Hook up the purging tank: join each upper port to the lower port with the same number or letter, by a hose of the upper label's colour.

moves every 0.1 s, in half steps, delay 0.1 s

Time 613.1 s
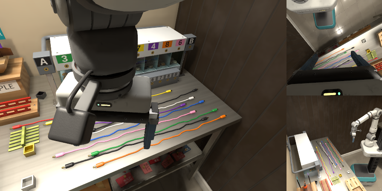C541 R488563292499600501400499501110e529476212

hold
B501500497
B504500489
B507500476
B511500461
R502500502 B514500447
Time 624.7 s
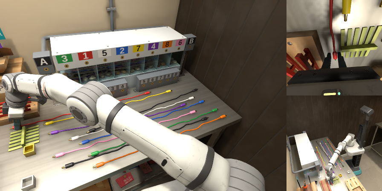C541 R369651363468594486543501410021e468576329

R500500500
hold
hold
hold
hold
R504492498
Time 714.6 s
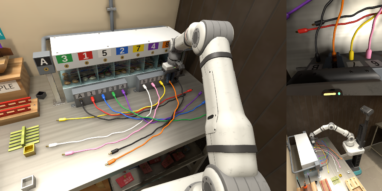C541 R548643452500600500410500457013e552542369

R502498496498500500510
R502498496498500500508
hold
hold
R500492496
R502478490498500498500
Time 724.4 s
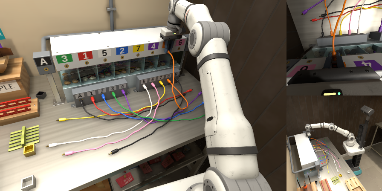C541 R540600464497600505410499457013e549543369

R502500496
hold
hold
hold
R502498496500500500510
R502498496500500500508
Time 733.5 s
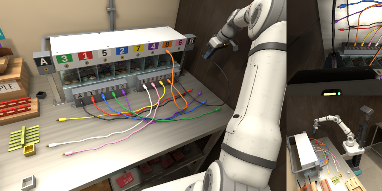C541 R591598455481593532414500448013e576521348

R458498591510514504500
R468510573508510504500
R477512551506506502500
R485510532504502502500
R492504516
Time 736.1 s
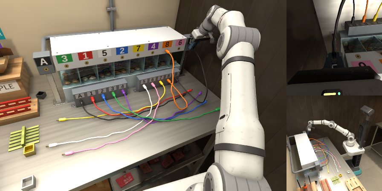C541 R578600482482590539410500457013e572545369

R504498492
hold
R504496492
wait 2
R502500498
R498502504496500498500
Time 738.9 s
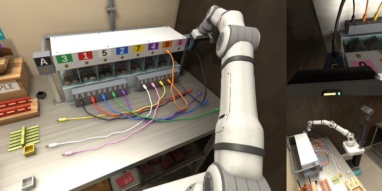C541 R578600483482590539409500458013e571544369

R487508530
R487508534
R485510536
hold
R487508534
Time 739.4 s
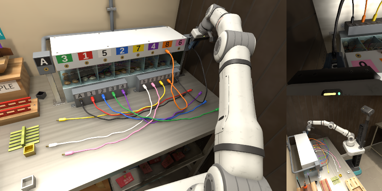C541 R578600483482592536409499458013e571549371

R494506516
R502502500
R504500496
R504500496
R504500496500500500500
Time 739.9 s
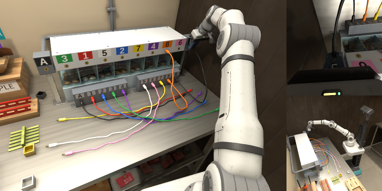C541 R578600483482590539409500458013e571543368

hold
R504500496500500500510
R504500496500500500508
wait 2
R500496498
R502486492
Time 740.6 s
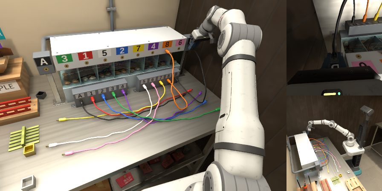C541 R578600482482590539409500458021e572543367

R509474478498502500500
R521466453498512498500
R528466431496526498500
R534468413494538498500
R538478407492546498500
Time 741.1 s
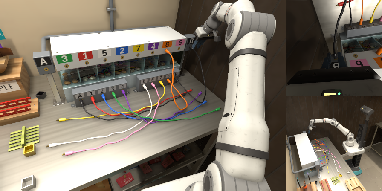C541 R582594473487591540406500467021e571531359

R540488405490550498500
R538494407490552500500
R536498411490554500500
R534500413490556500500
R534500415490556502500
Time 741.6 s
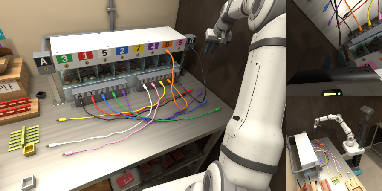C541 R593591448504594534401499513021e569513340

R536502413490556504500
R536508413490556504500
R534516413490556504500
R534528415492554506500
R532544419492554506500
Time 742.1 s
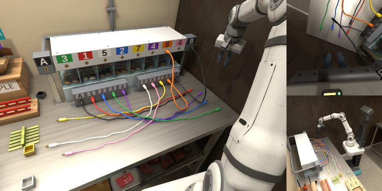C541 R602592425515597521421499562021e569506327

R528564427494550506500
R522584439494544506500
R517602456496532506500
R511614474498520504500
R506618488
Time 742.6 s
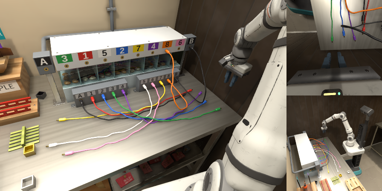C541 R610612407516598509454499589021e572506327

R502614496
R500596498
R500576500
R500554500
R500534500
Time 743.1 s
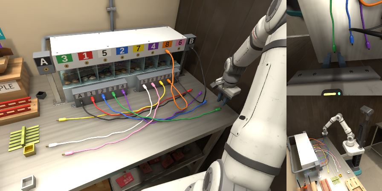C541 R611640405515598508457499590021e578515340

R500516498
hold
hold
R500498502
R500500502500502500500
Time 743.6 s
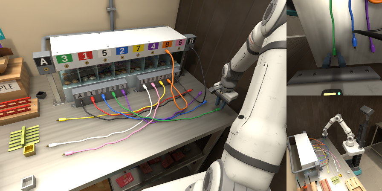C541 R611645405515598508457499590021e579517342

R498514502500504500500
R498526502500504498500
R500530502
R500528500500502500500
R500520500
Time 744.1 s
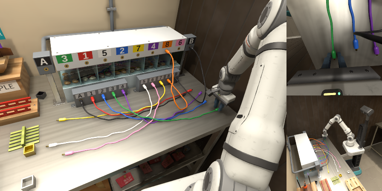C541 R610650406516598508459499591021e579520345

R500508500500500500479
R500502498
hold
R500500500
hold
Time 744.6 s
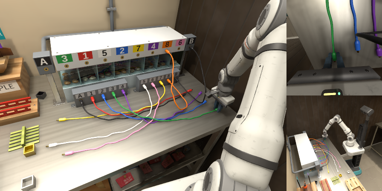C541 R610652406516598508459499591013e580521347

hold
R498498498
R492486492
R480472483500496500500
R453460467500492500500
R425456456500490502500
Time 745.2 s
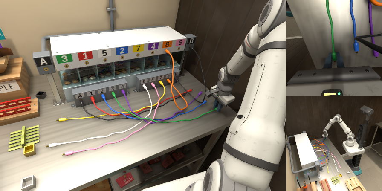C541 R607648403516598508458499591013e578519344

R403460448500486502500
R393470445498482500500
R387478445498480500500
R385482445500480502500
R383486445500478502500
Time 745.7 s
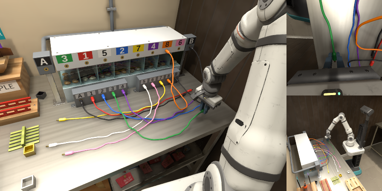C541 R580639389515598511444499583013e564507330

R383488445500476502500
R383488445498476502500
R383488445498474502500
R383488445498474502500
R383490445500472502500
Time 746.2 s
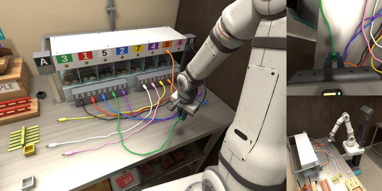C541 R551636375512598513429499570013e551500316

R383488445500472502500
R383488445498472502500
R383488445498472500500
R383490447498472502500
R383488447498470502500
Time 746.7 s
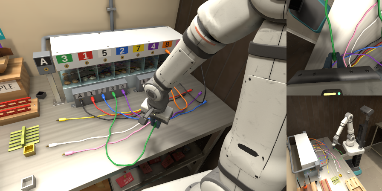C541 R517632358508598516412500547013e543498305

R383488447500470502500
R383488445500472502500
R383488445498472502500
R381484453498470502500
R377480461498470500500
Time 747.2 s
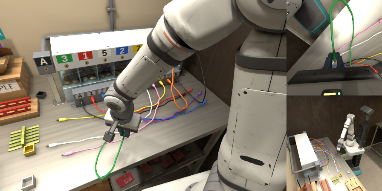C541 R489629343504598517403499525013e534499299

R375472479498472500500
R378464501498472502500
R389452531500472502500
R401444557500472502500
R420440578500474502500
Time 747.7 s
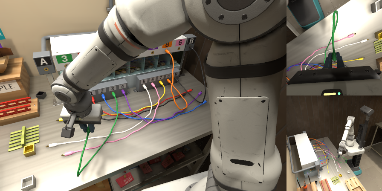C541 R454619342499599517400499495013e522502300

R436440592500476500500
R449440599500476500500
R451442605500478502500
R451450609502478502500
R451458611502480500500
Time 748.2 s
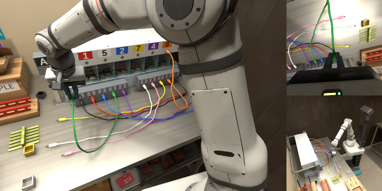C541 R438603368494599516404499473013e514508310

R449472611502482500500
R451484609502484500500
R456498595500486500500
R466508575500490502500
R475512553
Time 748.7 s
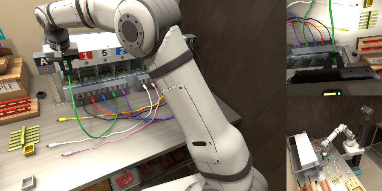C541 R425598395493599515409499458013e502523327

R485510534
R490504516
R496500504
hold
hold
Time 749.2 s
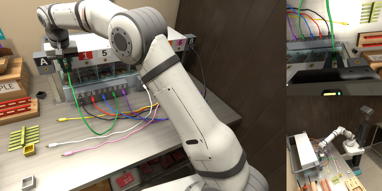C541 R422600402492598515410499457013e497530333

R500500500
hold
R498500504502498500500
R496500510502496500500
R494500512
R494500514
R492500518
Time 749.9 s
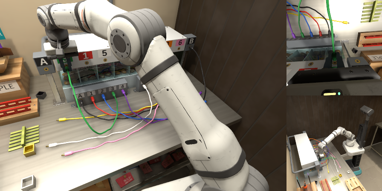C541 R421600403491598516410499456013e497532334

R491500522
R489502524
R489504526
R487504528
R489504524
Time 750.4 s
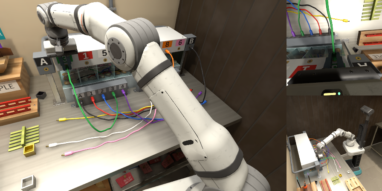C541 R420600406493599515410500456013e494537337

R487504526
hold
R494504514
R500502500
R502500496
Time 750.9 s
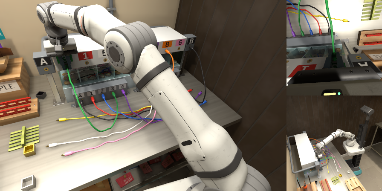C541 R420600407493599514410500456013e494538338

hold
hold
R502500498500500500510
R502500498500500500508
hold
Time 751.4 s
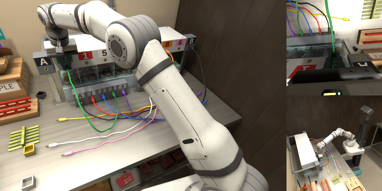C541 R420600407491598516410499456016e495535336

hold
R500496498
R504486490498500498500
R509474476496498498500
R515464452498486500500
R520462425500472500500
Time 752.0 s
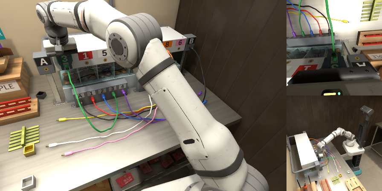C541 R421598404492599515410500455021e496533335

R522470407502460502500
R519480401502450502500
R520488403502444502500
R518494404502442502500
R516498406502442504500
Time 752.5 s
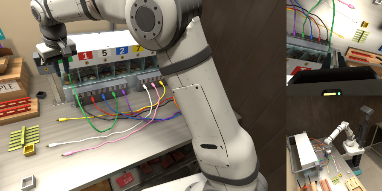C541 R426591381485598512434500424021e508514319

R516500408502442504500
R516506410500442504500
R514514410500442504500
R514526412500442504500
R516540414500442502500
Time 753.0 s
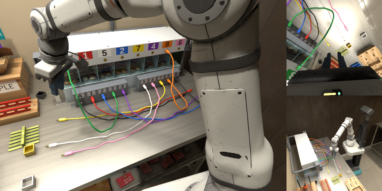C541 R431592356477597504483500401021e519505306

R514560424498444502500
R510578434498450504500
R507600450498464504500
R505614466500476502500
R504620484500488500500
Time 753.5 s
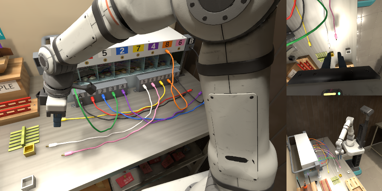C541 R434610336474596493530501404021e519504303

R502616494
R502600498
R502580500
R500556500
R500536500
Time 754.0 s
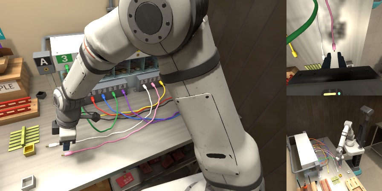C541 R435639334475596492535501406021e505513310

R500518500
hold
hold
hold
R502512500
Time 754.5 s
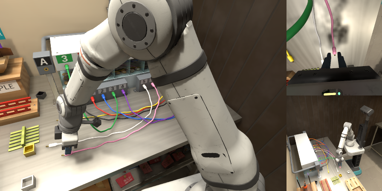C541 R435645334475596492535501406021e502515312

R502526498
R500532498
R500528500
R500518500
R500508500500498500479
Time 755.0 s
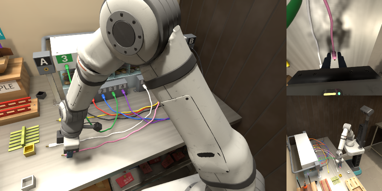C541 R435651334475596492534501406021e499518313

hold
hold
R500500500
R502498500
R512486500500502500500
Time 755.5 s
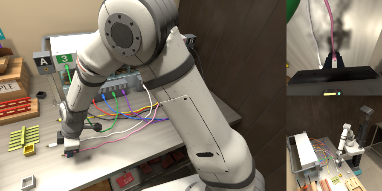C541 R435652334475596492535501406013e498519314

R526470499500504500500
R554456497500506500500
R584452496500510500500
R610462495500514500500
R624476497500516498500
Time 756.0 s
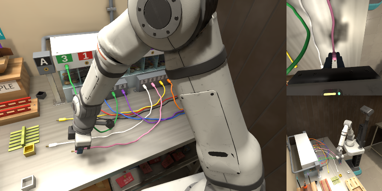C541 R449642334474596493529501404013e509511311

R628486509500518498500
R627490523500520498500
R627490535500520498500
R623490543500522498500
R621488551500524500500
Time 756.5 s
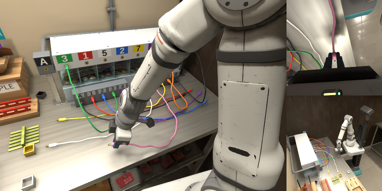C541 R484638340474596498512501401013e530501308

R621488555500524498500
R619490555500524498500
R617490557500524498500
R617490557500526498500
R620488559502526498500
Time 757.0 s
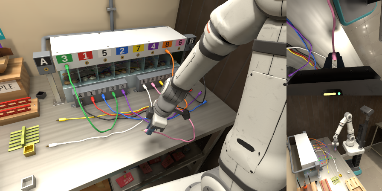C541 R516635355473596503489500401013e546498307

R619488557502526498500
R619488557500528498500
R618488559500528498500
R620488559500528498500
R620488559500528498500
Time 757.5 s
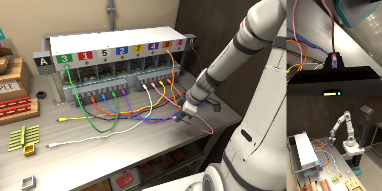C541 R545632368475596510467501406013e557499309

R620488559500528498500
R618486563500526498500
R612482569500526498500
R600474581500526498500
R582464594500526498500
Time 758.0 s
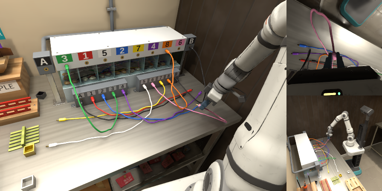C541 R578627387479596516442501418013e568502317

R555452605500526500500
R527444611502526500500
R497440612502524498500
R475438609500524500500
R461438607500522500500
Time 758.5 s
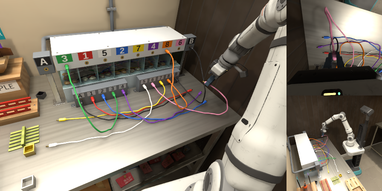C541 R587615413483596520426501432013e571507328

R455442607502522500500
R449448609502520500500
R449456613502518500500
R449470613502518500500
R451484609502516502500
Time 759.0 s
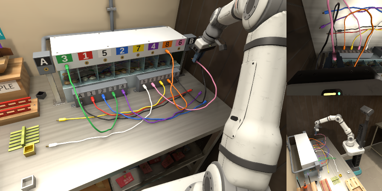C541 R573599446487596523414501449013e566514342

R456496595502512502500
R464508579502508500500
R475512557502506500500
R483510536
R494504516
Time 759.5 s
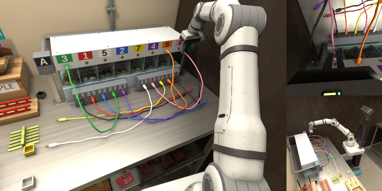C541 R563599466489596524410500457013e562530359

hold
hold
hold
R500500500
R498498502
R496496508498500500500
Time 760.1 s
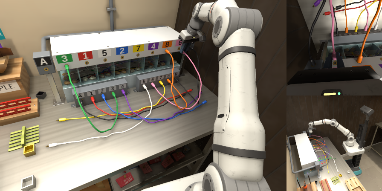C541 R562600468489596525410500457013e562532361

R494498512
R494500514498502500500
R492500516
R491500520
R489502524
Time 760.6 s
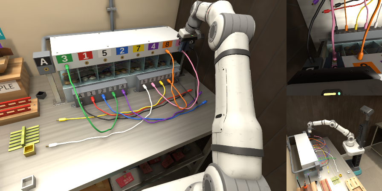C541 R561600471489597523409500458013e561536364

R489502526
R487504526504500500500
R487506528
R489506526
R487506528
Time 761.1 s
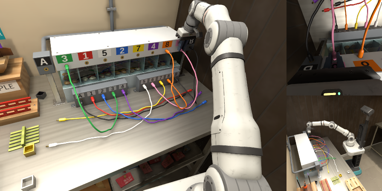C541 R560600473490597522409500458013e560542368

R491504522
R498502506
R502500496
hold
hold
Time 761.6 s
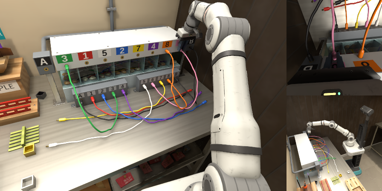C541 R559600473489597524409500458013e560539366

hold
R502500496500500500510
R502500496500500500508
hold
hold
R504492496498500500500
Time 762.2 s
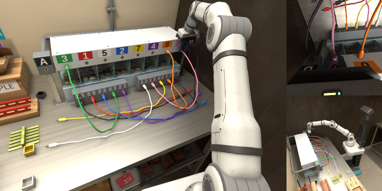C541 R560600473489596524409500458021e561538366

R508478486496500498500
R521466469494508498500
R537460449494524498500
R554464437492540496500
R564476430490550496500
